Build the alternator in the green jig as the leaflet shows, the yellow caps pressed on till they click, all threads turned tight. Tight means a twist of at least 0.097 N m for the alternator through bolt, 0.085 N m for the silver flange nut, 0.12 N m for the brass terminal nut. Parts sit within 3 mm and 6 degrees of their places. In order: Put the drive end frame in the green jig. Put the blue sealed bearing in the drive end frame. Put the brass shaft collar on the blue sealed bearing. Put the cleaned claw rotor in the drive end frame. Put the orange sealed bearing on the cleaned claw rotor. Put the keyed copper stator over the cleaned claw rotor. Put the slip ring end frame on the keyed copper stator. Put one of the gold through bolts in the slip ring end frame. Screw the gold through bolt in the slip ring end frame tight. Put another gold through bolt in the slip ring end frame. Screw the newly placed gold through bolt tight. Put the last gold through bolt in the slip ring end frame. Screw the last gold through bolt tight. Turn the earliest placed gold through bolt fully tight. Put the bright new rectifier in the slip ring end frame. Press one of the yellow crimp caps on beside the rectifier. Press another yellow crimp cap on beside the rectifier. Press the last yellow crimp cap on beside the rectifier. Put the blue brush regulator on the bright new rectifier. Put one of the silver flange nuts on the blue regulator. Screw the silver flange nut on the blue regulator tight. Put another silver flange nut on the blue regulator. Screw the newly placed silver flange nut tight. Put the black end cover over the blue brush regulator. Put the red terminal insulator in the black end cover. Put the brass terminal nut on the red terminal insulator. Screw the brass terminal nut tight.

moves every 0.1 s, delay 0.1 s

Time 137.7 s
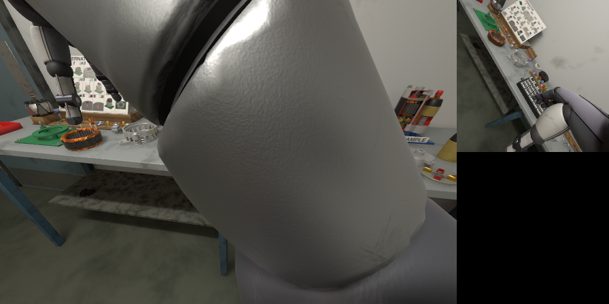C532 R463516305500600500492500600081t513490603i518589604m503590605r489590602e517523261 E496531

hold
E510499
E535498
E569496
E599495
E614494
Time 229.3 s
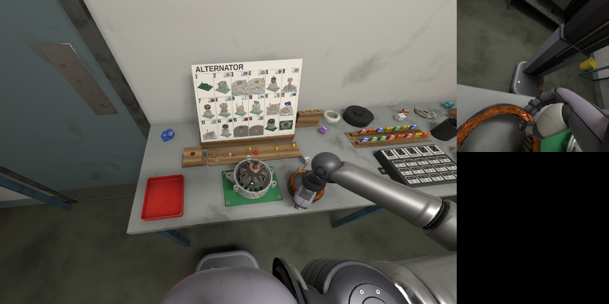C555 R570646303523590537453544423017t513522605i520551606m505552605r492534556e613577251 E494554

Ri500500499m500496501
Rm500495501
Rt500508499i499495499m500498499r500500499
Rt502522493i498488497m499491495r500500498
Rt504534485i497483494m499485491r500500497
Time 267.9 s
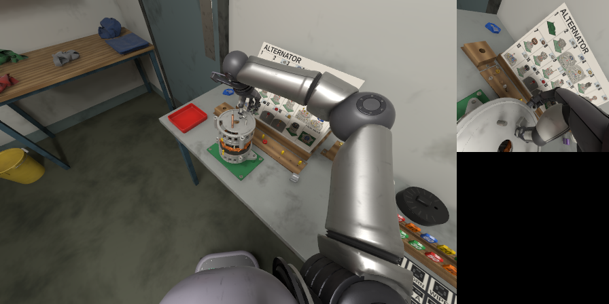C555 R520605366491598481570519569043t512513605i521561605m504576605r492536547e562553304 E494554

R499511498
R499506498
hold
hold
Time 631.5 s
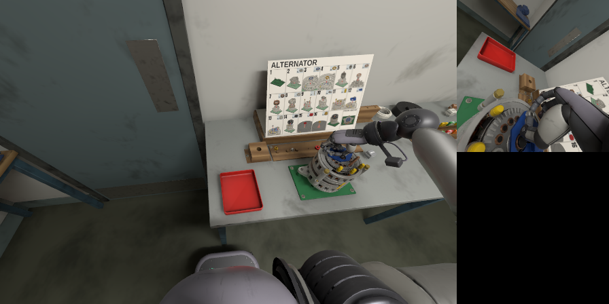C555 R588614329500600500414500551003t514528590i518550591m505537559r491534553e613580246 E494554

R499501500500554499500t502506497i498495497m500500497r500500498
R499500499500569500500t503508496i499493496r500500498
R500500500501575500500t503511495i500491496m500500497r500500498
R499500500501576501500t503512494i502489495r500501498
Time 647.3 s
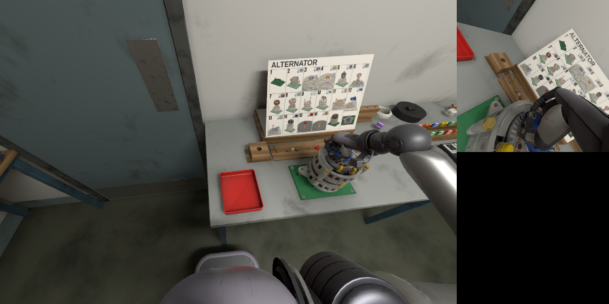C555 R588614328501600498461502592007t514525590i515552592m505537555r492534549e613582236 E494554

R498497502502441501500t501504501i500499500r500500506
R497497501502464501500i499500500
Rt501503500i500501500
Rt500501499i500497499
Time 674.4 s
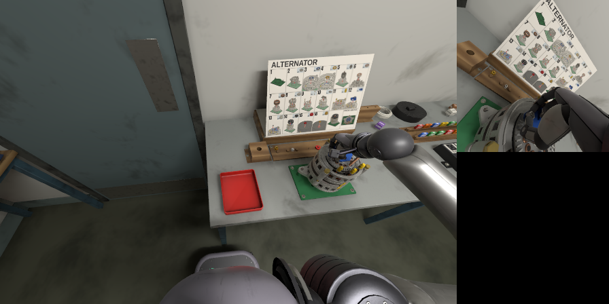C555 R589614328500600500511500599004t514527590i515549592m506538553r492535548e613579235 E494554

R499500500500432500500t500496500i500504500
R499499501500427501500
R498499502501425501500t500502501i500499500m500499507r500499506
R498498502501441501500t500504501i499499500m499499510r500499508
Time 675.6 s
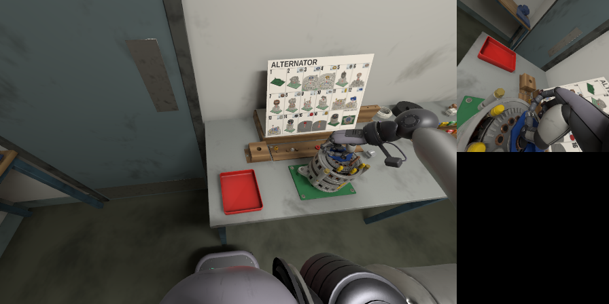C555 R588614328500600500414500551002t514527590i520549591m505536560r492534553e613577246 E494554

R499500499500543499500t502512494m500500497r500500498
R499499500500551500500t502507497i499494497r500500498
R499499500501544501500t502506497i501495497m500500497r500500498
R499499500501533501500t502508496i501493496r500500498
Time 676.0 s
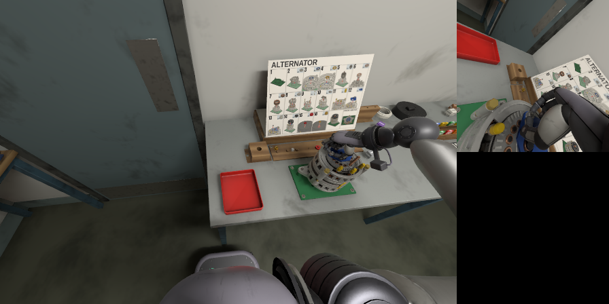C555 R589614328501600500441501581003t514527590i515549591m505536556r492534550e613579240 E494554

R499499500500527500500t502509495i502492495m500500498r500501498
R499499500500525500500m500501498
R499499500500525500500t501508496i501493496r500501498
R499499499500530500500r500501499
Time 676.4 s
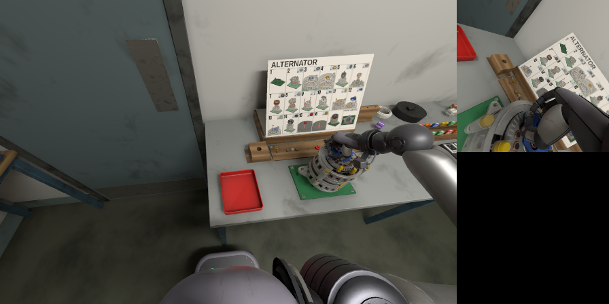C555 R589614328500600500469500595003t515527590i516549591m505537554r492535548e613580235 E494554

R498499499500543500500t501505497i500496497m500501499
R499499500500547500500t501504498i501497498
R498499500501518500500t500501500i500499500m500499500
R498499500500479500500t500499500i500500501m500499501r500499500
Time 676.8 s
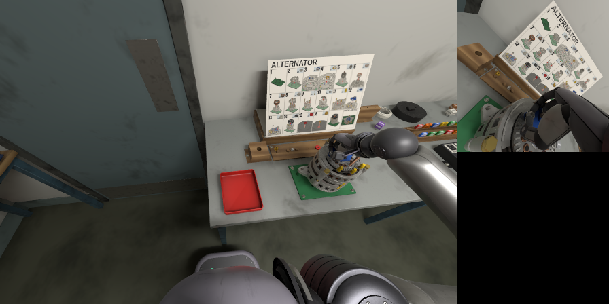C555 R589614328500600499512501599004t515528590i515550591m505538552r492536547e613579235 E494554

R499499500500447500500t500497500i500502500
R500500501500434500500t500496500i500503500
R500499501501440501500
R498498501501452501500t500499500
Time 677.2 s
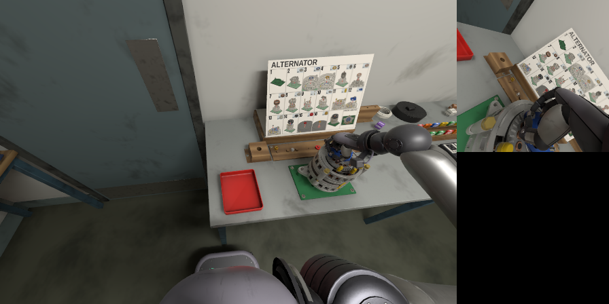C555 R589614328501600499462501593008t514525590i515552591m505537553r492535547e613580235 E494554

R498498501501464500500i499501500m500500502r500500503
R498498501501470500500i499501500m500500505r500499505
R499499500500472500500i500501500m500500505r500500506
R499500500500473500500t500501500i500499500m500500507r500500506
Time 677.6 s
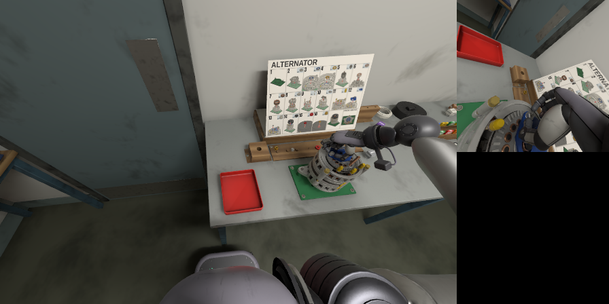C555 R589614328500600500427500569008t514524590i515554591m505537557r492534551e613579241 E494554

R499499500500479500500t500504500i500495500r500500504
hold
Rt500504500i501495500
Rt500498500i500499500
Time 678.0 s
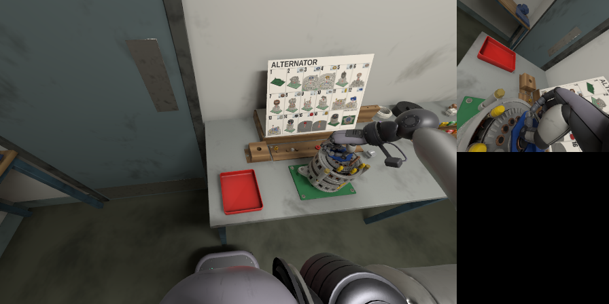C555 R588614328500600500414500551004t515527590i515551592m505537562r492534556e613577245 E494554

Rt500505498i501494497m500500499r500500499
Rt501511494i502489493m500500497r500500497
R499500500t502515492i503486491
R499500500500501500500m500500497
R499500500500518500500t502515492i503486491m500500497r500500498
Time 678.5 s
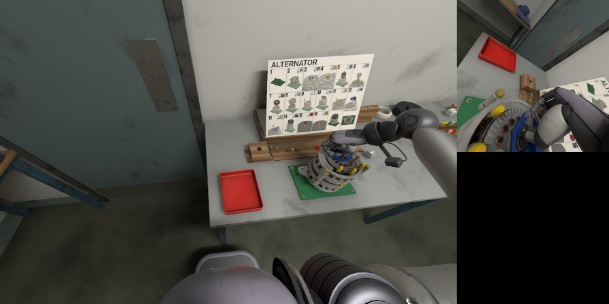C555 R588614328500600500414500551003t515527590i515549591m505537559r492534553e613577246 E494554

R499500500500542499500t501510495i502490494r500500498
R499500499500562499500t501507497i501493496m500500497r500500498
R499500499500570500500t501508496i501491495r500500498
R499500499501572501500t502511495i502489494m500500498r500500498
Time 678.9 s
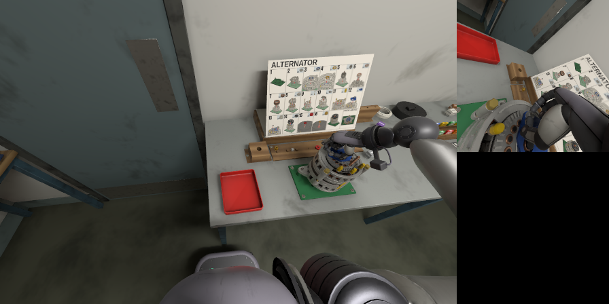C555 R589614328501600499444502583003t514528590i515549591m505537556r492534551e613579240 E494554

R499499499502572501500t502512494i502488493m500500498r500500498
R499499500502556500500t501508496i501492496m500500499r500500499
R498499500502515500500t500501499i499498499m500500501r500500501
R497499500501473500500t501498500i496501500
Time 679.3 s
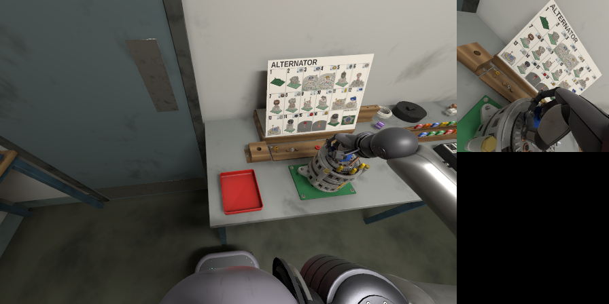C555 R589614328500600499513501599002t513528590i518549592m505537554r492534549e613579235 E494554

R499499500500444500500t501497500i499503500
R500499500500432500500t500497500i499503499
R499499501500427500500
R498499502501426500500t501503501i500500501m500500507r500500505
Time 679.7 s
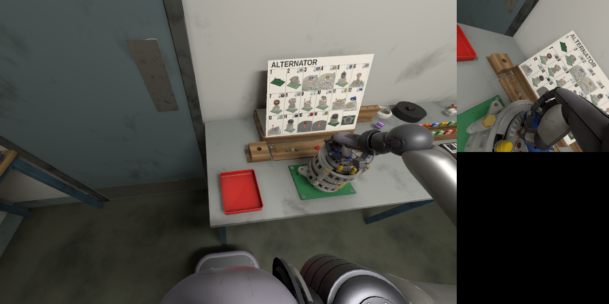C555 R589614328500600498459502591007t514525590i515553591m505537556r492534550e613580236 E494554

R497498502501443501500t501504501i500501501
R498498501502466501500
R498498500501486501500t500499500i500499500
Rt500502498i501495498m500500499
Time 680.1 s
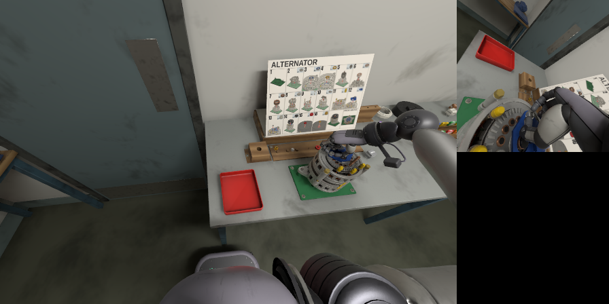C555 R589614328500600500415500553006t515527591i515554592m505537562r492534555e613577245 E494554

Rt501507495i502490495m500500497r500500498
Rt502513493i503486492
Rt501514493i502488493m500500497r500500497
R499499500500501500500t501511495i502490495m500500497
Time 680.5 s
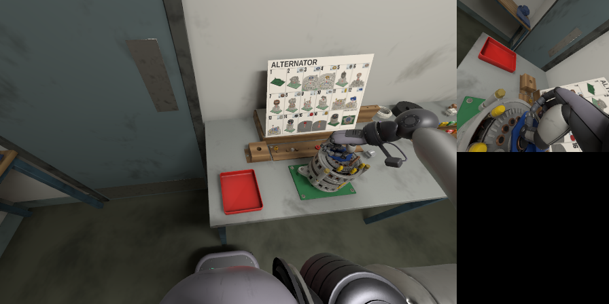C555 R588614328500600500414500551003t515527590i515550590m505537560r492534553e613577246 E494554

R499499500500508500500t501506498i501495498r500500498
R499500500500516500500m500500497r500500498
R499500500500522499500t501506497r500500498
R499500500500525499500m500500498r500500498
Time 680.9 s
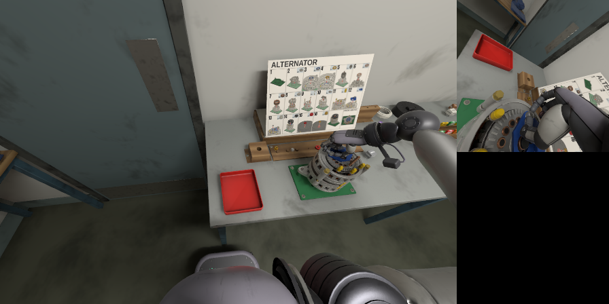C555 R588614328500600500419500559003t515528590i516549591m505537556r492534551e613578244 E494554

R499500500500526500500m500500498r500500498
R499499500500526500500
R499499500500525500500
R499499500500525500500m500501498r500501499
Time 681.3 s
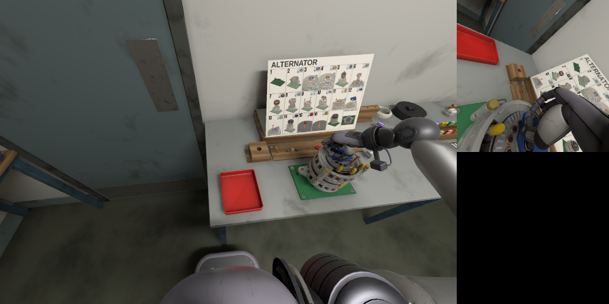C555 R589614328500600500439500580003t514528590i516550591m505537554r492534549e613579239 E494554

R499499500501524500500
R499499500501524500500
R499499500500524500500
R499499500500524500500t501507497i500493497r500501499
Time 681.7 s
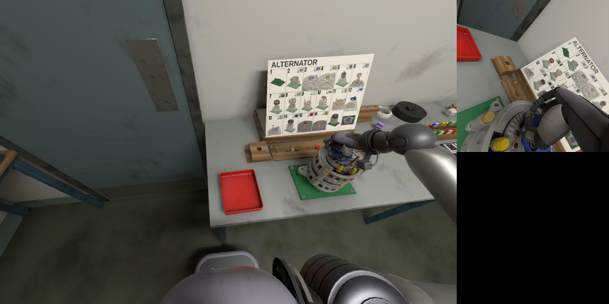C555 R589614328500600500463500593003t514528590i516550591m505538552r492535548e613580236 E494554

R499500500500530500500
R499500500500543500500
R499499500500547500500t501505498i501495498
R499500500500518500500t500501499i500499499
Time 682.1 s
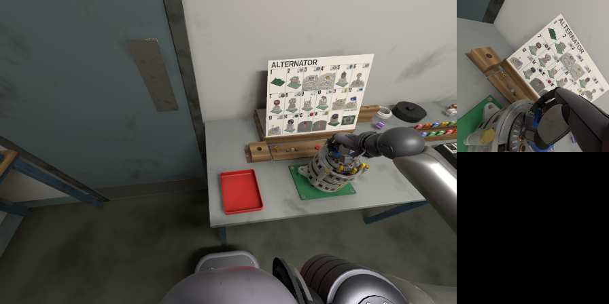C555 R589614328501600499499501600003t514528590i515550591m505538552r492536547e613580235 E494554

R499500500500479500500t500499500i500501500
R499500500500447500500t500498500i500503500
R499499500500433501500t500497500i499503500
R499499501501428501500t500497500
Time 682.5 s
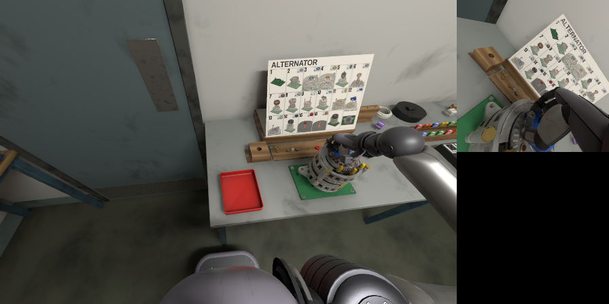C555 R589614328501600498480502598006t514526590i515552591m505538552r492536547e613579235 E494554

R498498502501425501500t500498500i500501500
R498498502501439501500
R498497502502462501500i500501500m500499503r500499503
R498498500m500499505r500498505
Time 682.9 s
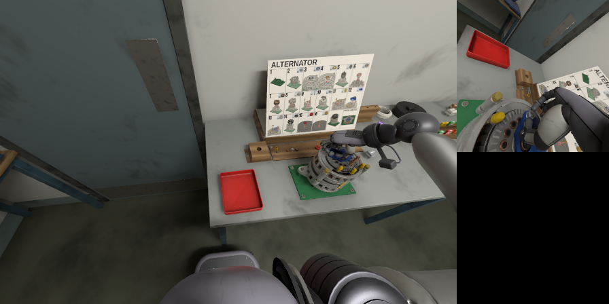C555 R589614328500600499419501558009t514524590i515553591m505538552r492536547e613578243 E494554

R498499499501495500500i500501500r500498505
Rm500500505r500499504
Rm500500505r500500503
R499500500499499500500r500500503
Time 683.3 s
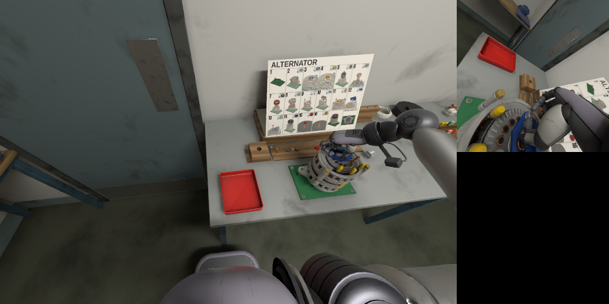C555 R588614328500600500414500551009t514524590i515554591m505537558r492534553e613577246 E494554

R499500500499494499500m500500503
R499500499499491499500t500504500i500495500
hold
R498499500500496500500
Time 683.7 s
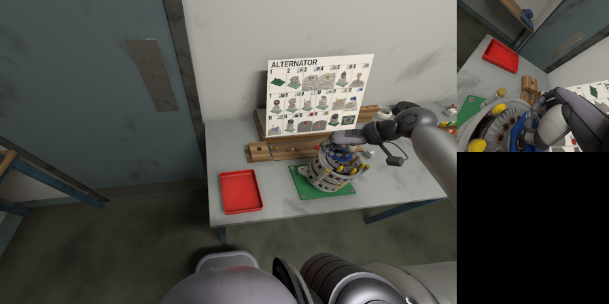C555 R588614328500600499411501546006t514525590i515552591m505537562r492534555e613577247 E494554

Rt500499500i500495500
Rt501507497i502492496
Rt503520488i505481486m500500498r500500498
Rt505530476i507475474m500500497
Rt505531475i507474473r500500497
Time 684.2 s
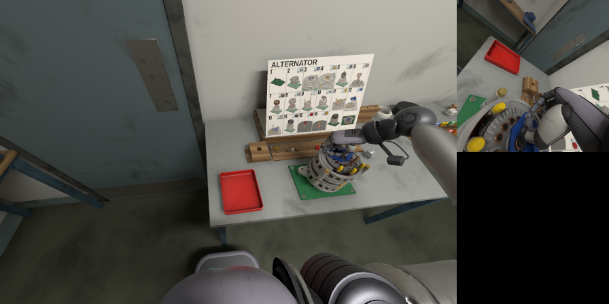C555 R588614328500600499410500544003t515527590i516549592m505537562r492534555e613577248 E494554

R499499500500502500500t505529478i507474476m500500497
R499499500500508500500t504526482i506475480m500500497r500500498
R498500500500515500500t503521485i505478483r500500498
R498500500500520500500t503523484i506476481m500500497r500500498
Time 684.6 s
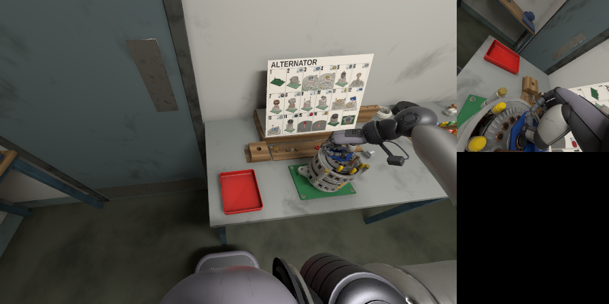C555 R588614328500600500411500546002t515528590i515550592m505537558r492534552e613577247 E494554

R499500500500522500500t502522484i505478482r500500498
R499500500500523500500t503523483i506477481m500500498r500500498
R499500500500523500500t504526480i507475477m500500498r500500498
R498500500500523499500t504528478i507473475r500501498
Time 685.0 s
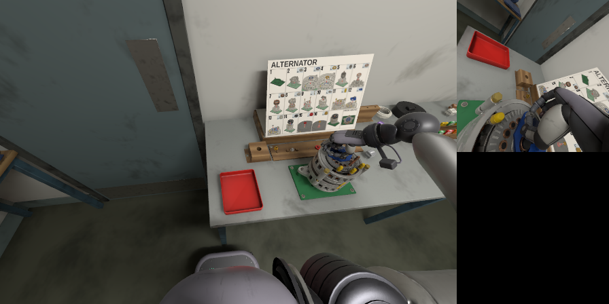C555 R588614328500600500424500565002t515528591i515550592m505537555r492534550e613578242 E494554

R498500500500523499500t504526480i507475477m500501498
R498500500500523500500t505528476i508473473
R498500500500523500500t505530472i508471469r500501499e500498487
R498500500500523500500
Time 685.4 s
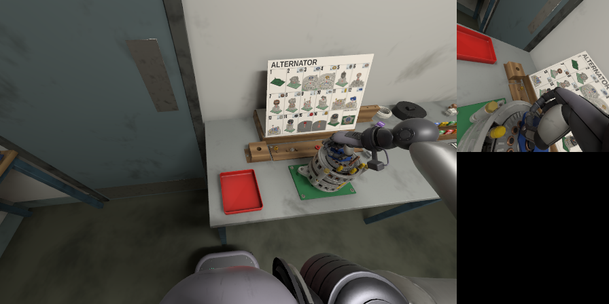C555 R588614328501600500443501582003t515528591i515550592m505537553r492535548e613579238 E494554

R498500500500523500500
R498500501500523500500r499501500
R498499501500523500500i508470469
R499499501500523500500
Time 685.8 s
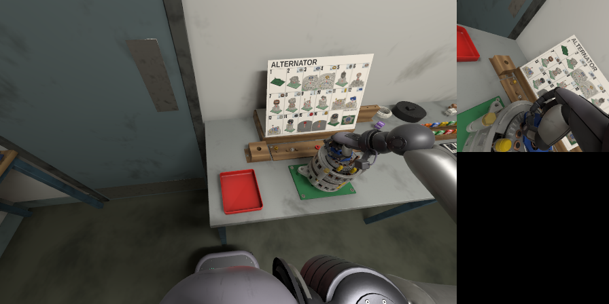C555 R588614328500600500466500594002t513530590i515551592m505538553r492536547e613579235 E494554

R499499502500523500500
R499499502500523499500
R499499502500523499500
R499499501500522499500
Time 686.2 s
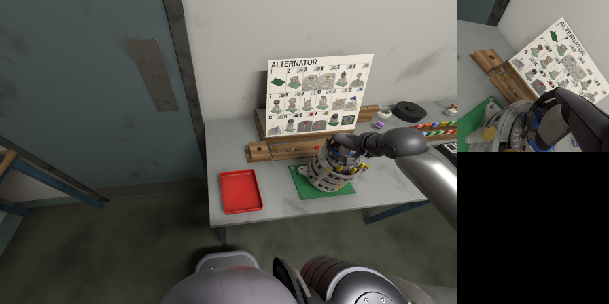C555 R588614328500600500491500600002t512530590i515551592m505538553r491536547e613578234 E494554

R499499501500523500500
R499499501500523500500
R499499501500521500500
R500499501500514500500t509529473
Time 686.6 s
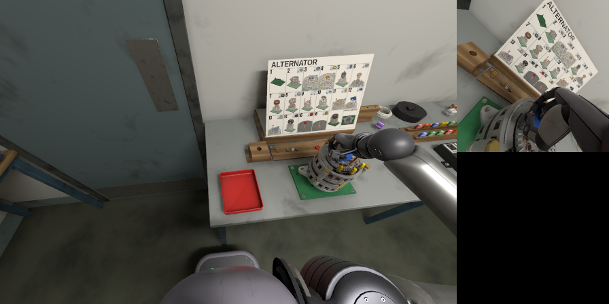C555 R588614328500600500516500599002t512530590i516551592m505538553r491536547e613578236 E494554

Rt508527477i507471473
R500499501t509525479i507472475
Rt509528475i508471471
Rt509529473i508470469
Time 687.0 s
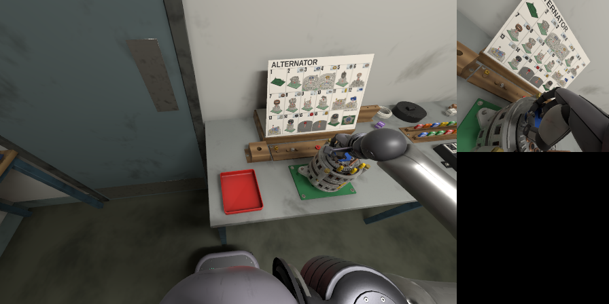C555 R588614328500600500528500596002t511530590i516551592m505538553r491536547e613578237 E494554

Rt509529476i507471473
Rt504515491i503484490
Rt500499500i500499500
Rt500498500i500502500
Rt500497500i500504500
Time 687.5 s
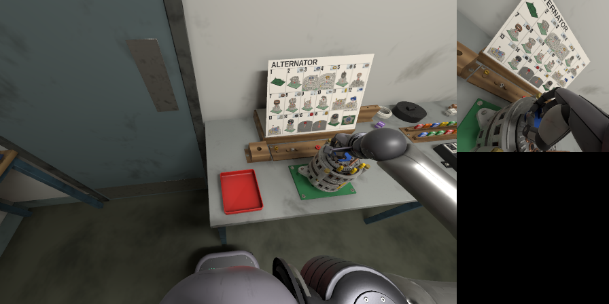C555 R588614328500600500528500596002t512529591i515550592m505538553r491536547e613578237 E494554

Rt501497500i500505500
Rt501494499i499505499m500499503r500499503
Rt502496500i500502500m500499506r501498505
Rt502498500m500499507r501498506
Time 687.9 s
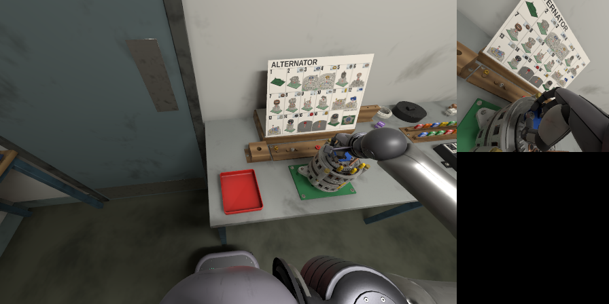C555 R589614328500600500528500596009t512525590i515555592m505537553r491536548e613578237 E494554

Rt502501500i500499500m500500506r500499505
Rm500500504
R499500500499487500500r500500502
R498500500499469500500m500500502
